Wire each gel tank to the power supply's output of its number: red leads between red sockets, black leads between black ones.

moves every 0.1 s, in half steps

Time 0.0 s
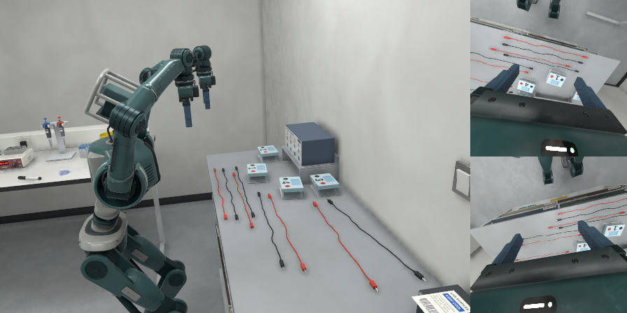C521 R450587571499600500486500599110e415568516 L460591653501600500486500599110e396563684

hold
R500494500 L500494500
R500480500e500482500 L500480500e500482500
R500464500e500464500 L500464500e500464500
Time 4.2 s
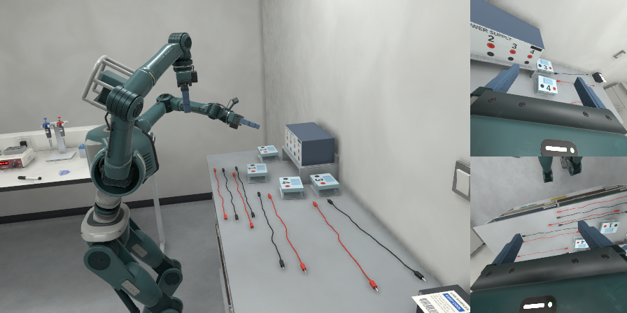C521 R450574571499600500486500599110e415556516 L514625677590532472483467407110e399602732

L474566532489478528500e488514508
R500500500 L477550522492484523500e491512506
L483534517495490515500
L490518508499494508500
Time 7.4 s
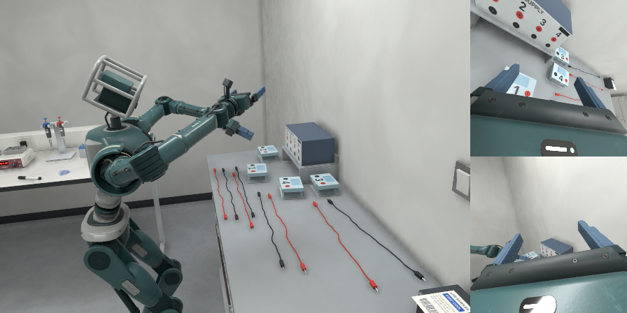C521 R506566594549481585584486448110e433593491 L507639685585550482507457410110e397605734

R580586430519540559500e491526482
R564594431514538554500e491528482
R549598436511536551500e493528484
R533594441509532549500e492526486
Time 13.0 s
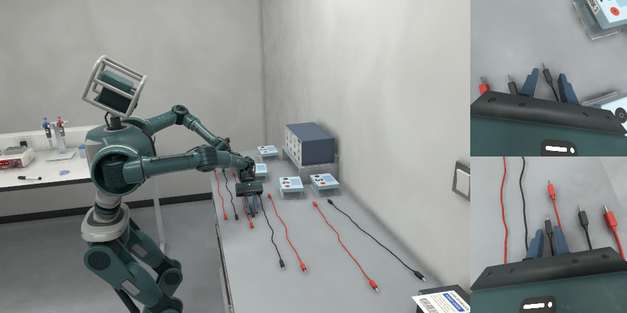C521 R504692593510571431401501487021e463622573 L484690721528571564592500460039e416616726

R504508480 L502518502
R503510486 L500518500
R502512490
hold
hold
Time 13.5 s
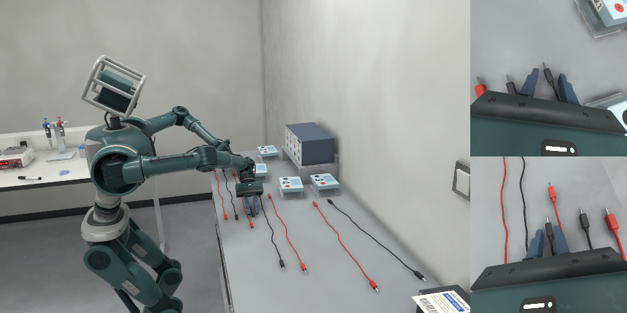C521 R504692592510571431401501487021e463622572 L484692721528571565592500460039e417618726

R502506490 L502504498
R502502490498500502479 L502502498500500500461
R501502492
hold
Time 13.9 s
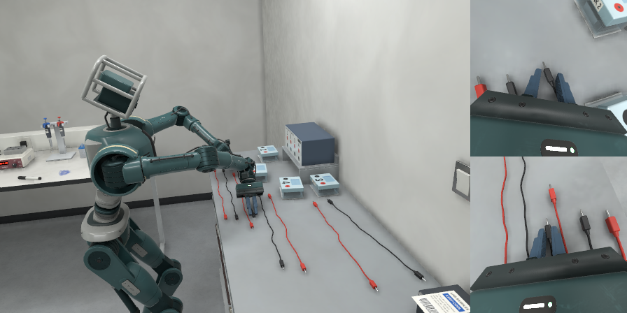C521 R504692591510571430401500487012e463622571 L484692721528571565592500460026e417618726

L502502498
hold
hold
R500498502 L500496498
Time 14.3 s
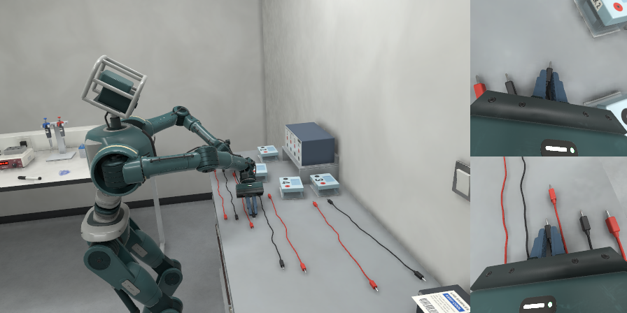C521 R504692590510571430401500487011e463622571 L485692720528571565592500460011e417618726

R498476510 L502468488498498500500
R498448520502498500500 L502432476492496499500
R499422524502482500500 L501402472479486494500
R504408523500464500500 L502384476464474487500e469454513
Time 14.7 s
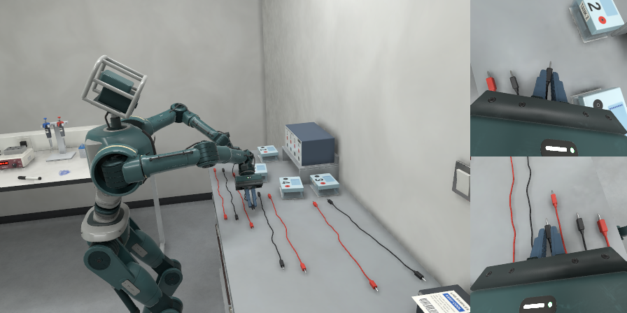C521 R504684593511571431401500484011e463615571 L485682717527574562593497463011e414613727

R507402516500456498500e497418475 L505376483458470486500
R508402510500454500500e492416468 L515380486458470486500
R511402508498454500500e487420463 L548398485456468486500
R519406508500454500500e485430463 L583422481456468486500
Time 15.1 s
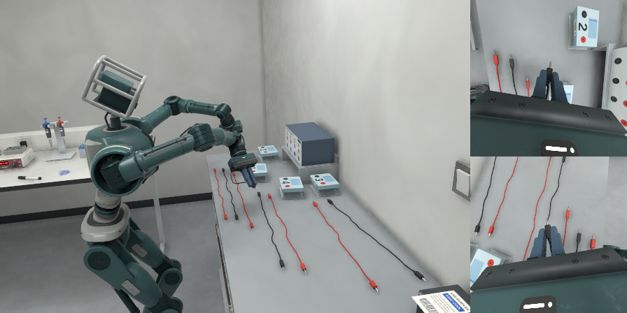C521 R505662597534571438412500452011e461597564 L488655713524588542597479489011e411604727

R541418512500454502500 L610456478458470484500
R560438517500456502500 L620486478460472484500
R568470519500460500500 L610504480464474485500
R562498518500468498500 L588512484472478489500
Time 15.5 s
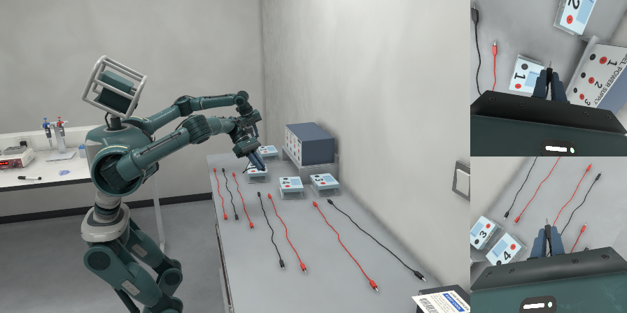C521 R517646600554571455436499423011e459590558 L514647707527595515593470523011e426605715

R537508509500482498500 L548510493485488493500
R512504502 L514506499
hold
hold
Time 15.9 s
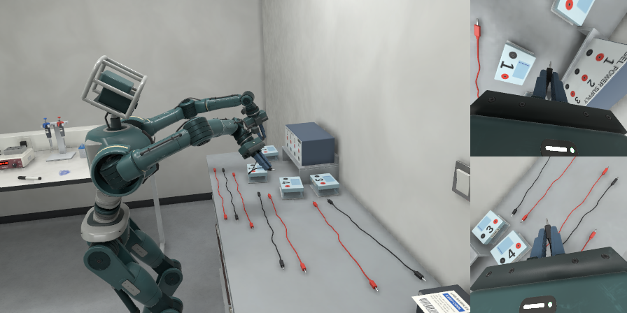C521 R522647602558571459443500418011e460592557 L520648706529595509590469530011e430606711

hold
hold
hold
L502502502
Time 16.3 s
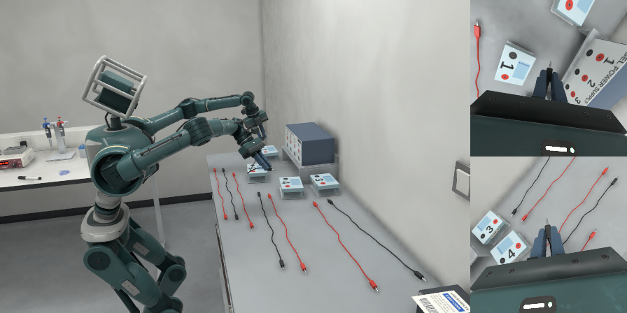C521 R522647601558571459443500418011e460592557 L520648706529595510590469530011e430606711

hold
hold
hold
hold
B503504506
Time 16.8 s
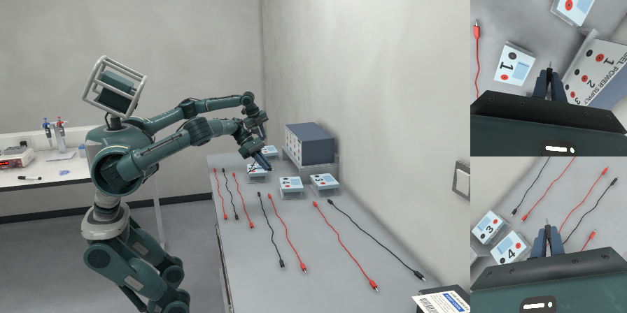C521 R522647602558571459443500418011e460592557 L520649707529595510590469530011e431606711

B508510516
B513517527
B517523536
B520528544
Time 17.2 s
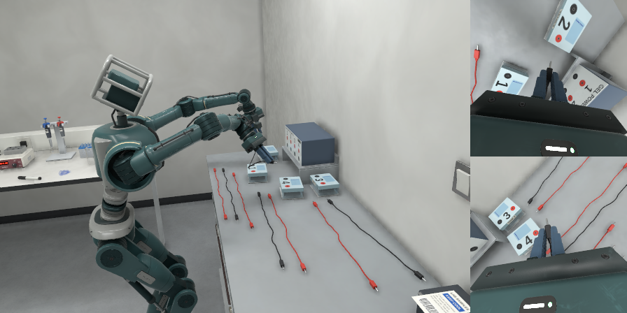C521 R526647625561571465451500413011e467592572 L515649729528595513587469538011e426606723

B522532550
B524534553
B524534553
B523533552
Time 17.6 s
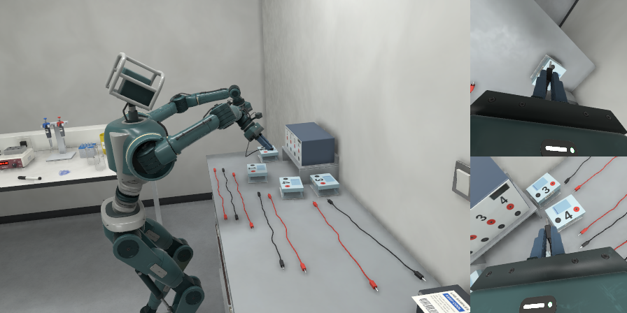C521 R528647668566571475465500406011e479592605 L500649769526595517580469552011e414606747

B521530548
R498498500500498500500 B519526541
B515520532
B510514523
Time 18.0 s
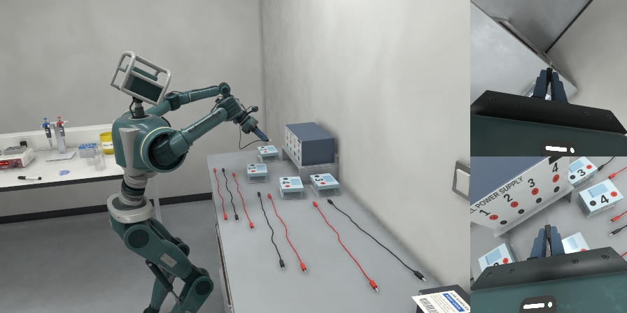C521 R525647698569571484477499403011e484591632 L486649795524595519573469561011e401607765

B505507512
hold
hold
hold
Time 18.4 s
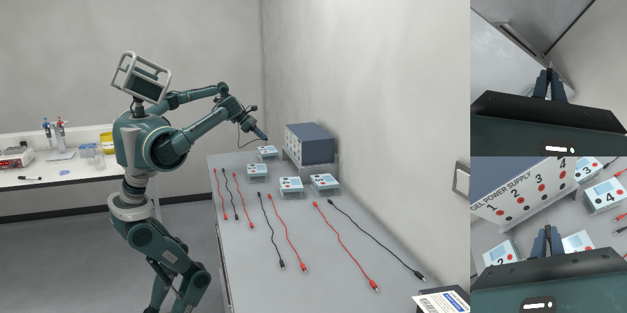C521 R525647701569571485479500402011e485591636 L484649797523595520572469562011e399606768

hold
hold
hold
R528518515500484500500
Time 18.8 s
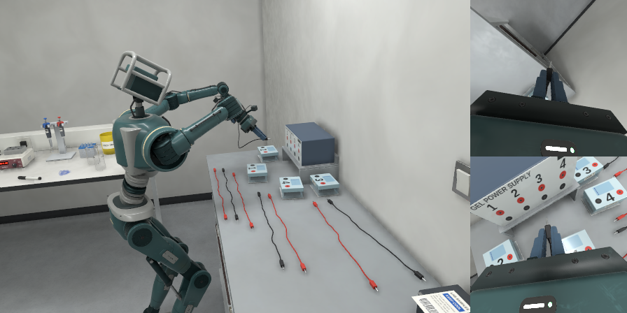C521 R525647701569571486481500402011e485591636 L484649797523595520572469562011e399606768

R557538531500466500500
R577558537502456500500
R582568538502452500500
R570564527502468500500
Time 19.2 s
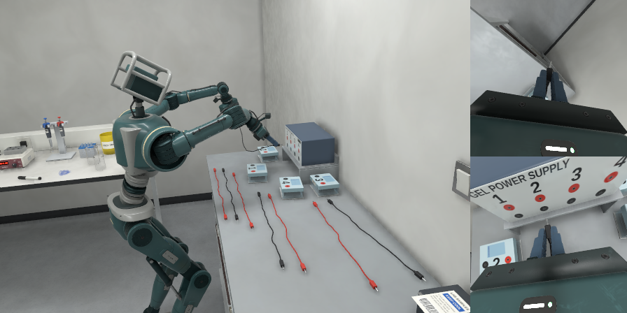C521 R542660709570571508511499401011e490601633 L484649797523595520572469562011e399606768

R550552514e504534509
R526530505e500518510
hold
hold
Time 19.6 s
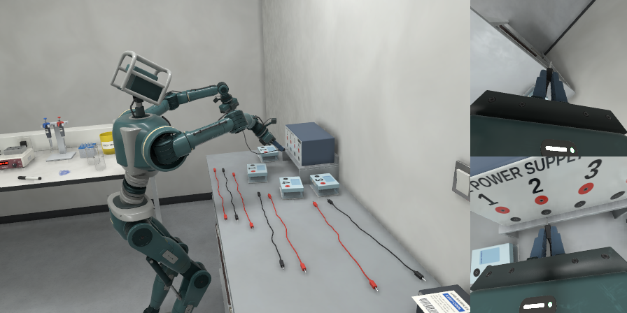C521 R547665710570571510514500401011e490606635 L484649798523595520572469562011e399606768

R500500500
hold
hold
R504500501
R508500500
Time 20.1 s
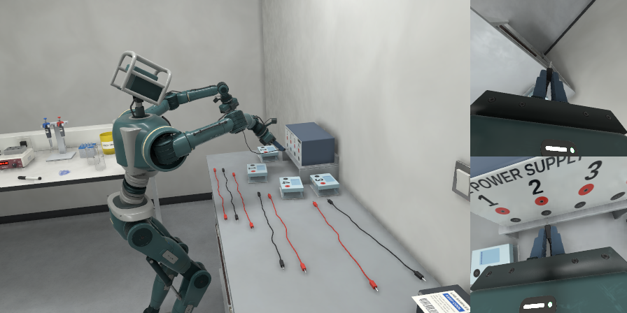C521 R547665710570571510514500401011e490606635 L484649797523595520572469562011e399606768

R508500500
R508498500
R510498500
R510500500
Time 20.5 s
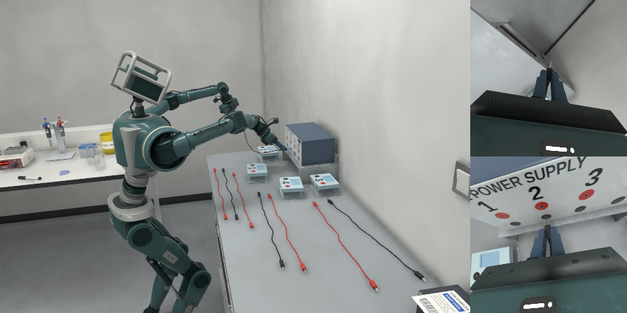C521 R550665710570571510514500401011e490606635 L484649797523595520572469562011e399606768

R508502501
R506502501
R504504501
R504506501
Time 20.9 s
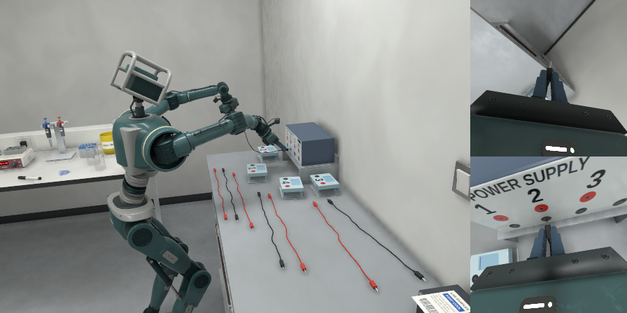C521 R551666710570571510514500401011e490607635 L484649797523595520572469562011e399606768

R504506503
R504504501
R508502501
R512502502
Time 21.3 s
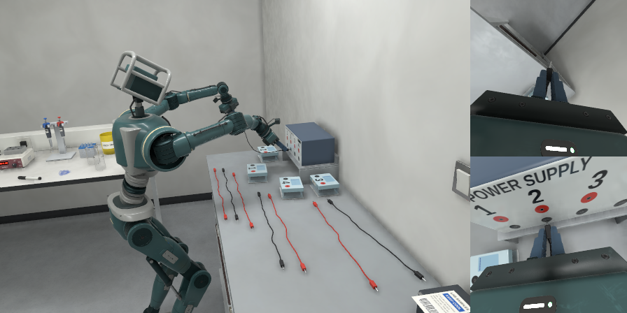C521 R552666710570571510514500401011e490608636 L484649797523595520572469562011e399606768

R512502502
R510500502
R512500502
R514500503
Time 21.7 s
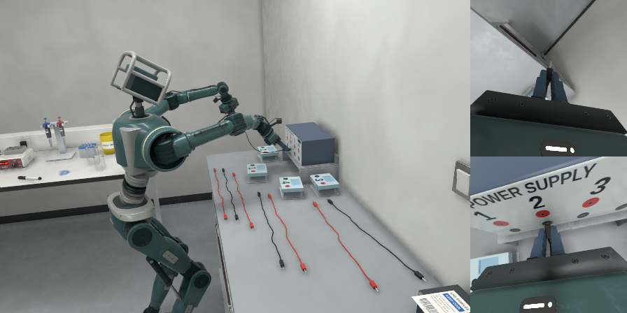C521 R553666710570571509514500401011e490609637 L484649797523595520572469562011e399606768

R516500501500500498500
R518500501
R520498502501498496500
R520498502
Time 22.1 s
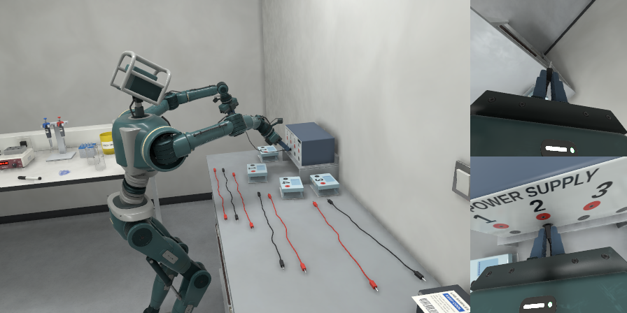C521 R554666710570571509514500401011e490610638 L484648797523595520572469562011e399606768

R526498503
R530498504
R534498504503500494500
R504504501500500500500
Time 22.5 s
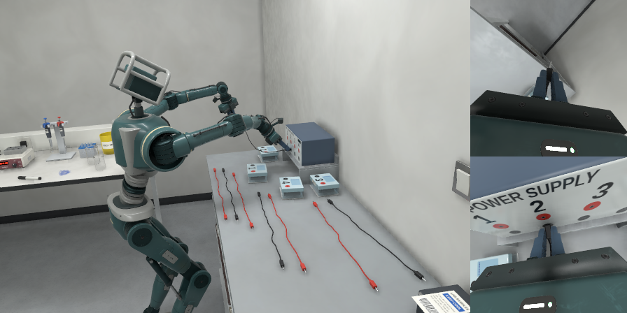C521 R555666711569572509514499401011e489611638 L483648797524595520572469562011e399606768

hold
hold
hold
hold
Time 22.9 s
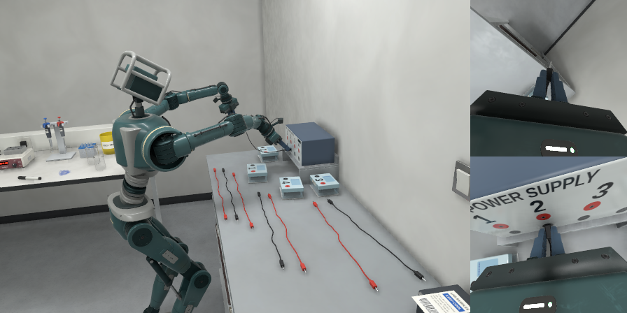C521 R555666711569571509514499401011e490610638 L484649797523595520572469562011e399606768

hold
R502504502
R500504502
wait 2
R500500500500500500500
hold
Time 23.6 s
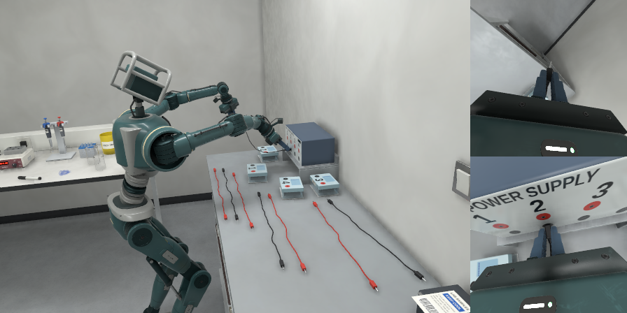C521 R555666711570571509514499401011e490610638 L484649798523595520572469562011e399606768

hold
hold
R500500500500500500514
hold
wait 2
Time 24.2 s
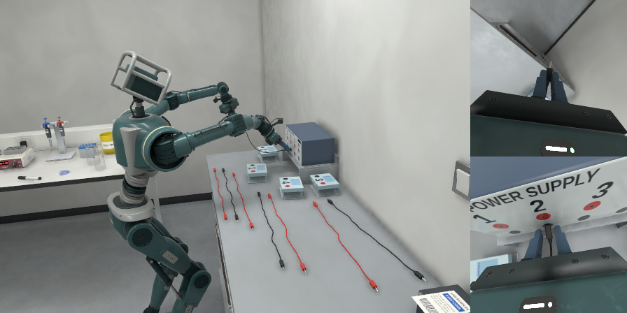C521 R555666711570571509514499401025e490610638 L484649798523595520572469562011e399606768

R492494500 L500486500496498497500
R474474497 L500454498491492492500
R461448493500508500500 L510424490484486487500
R455424490500522500500 L533408467479480482500
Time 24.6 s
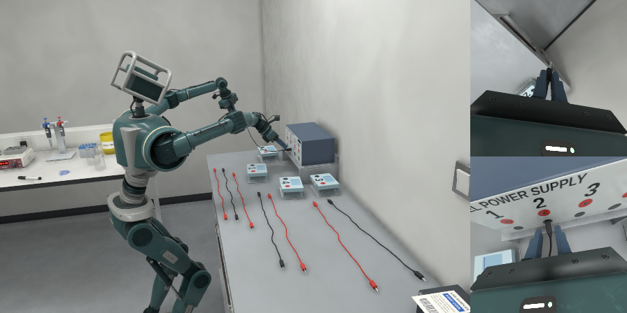C521 R550660710570571507511499401025e490605636 L485639797528595515566470568011e399604767

R452420493500530500500 L557418448475478479500
R448442496500530500500 L578448429476478477500
R451470501500524502505 L593478418476478477500e550494463
R473488501 L597498415476478477500e547502464
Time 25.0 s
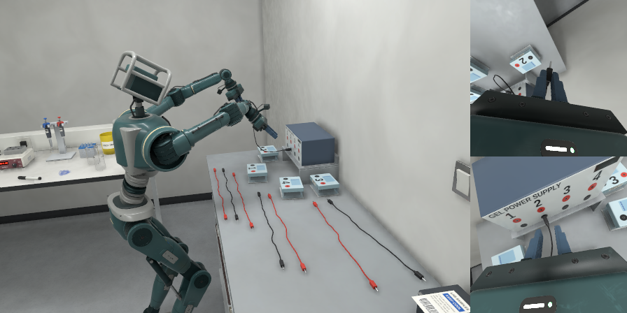C521 R538647709570571493490500400025e485598640 L501627782541591504549475584011e410600759

L595516418474478477500e542516471
L585544426474478477500
L565572445476478477500
L538600471476478477500
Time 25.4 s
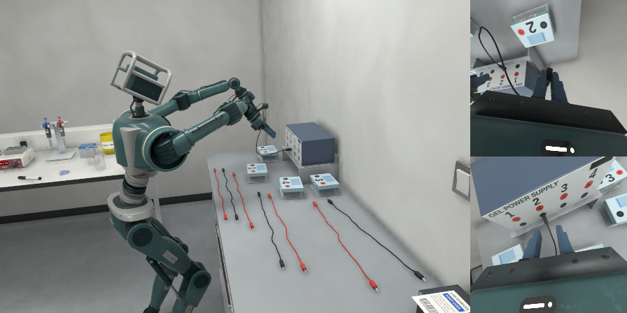C521 R538647709569572492489499401030e485598641 L519636765556583496529485594011e416607756

L516616491474480477500
L504620499475480479500e458576539
L500608500481484482500e469560527
L500586498490492490500
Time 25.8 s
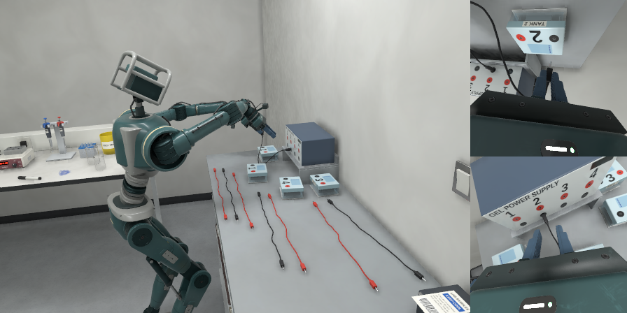C521 R538647709569572492489499401030e485598641 L522661764569572491513499599011e409623763

L500558500
L498528500
hold
hold
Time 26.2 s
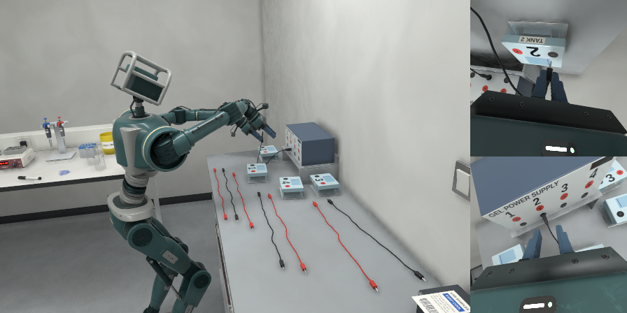C521 R538647709569572492489499401030e485598641 L522669764570570491512500599011e408627764

L500500502
hold
hold
hold
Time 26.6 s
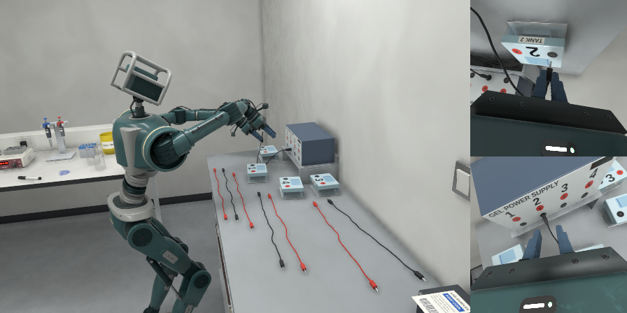C521 R538647709569572492489499401030e485598641 L522669764570571491512500599011e408627764

hold
L500498498
hold
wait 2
L500502500
